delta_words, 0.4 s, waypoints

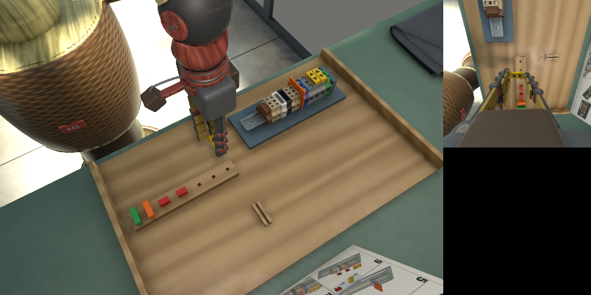R -39 498 305, 0 100 -1, 50 -1 -86, 35. Camera 644, -4 87 50, 100 5 0

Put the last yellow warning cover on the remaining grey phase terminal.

R right 107 up 17 away 95 tipnear 1 tipright 1 close 10
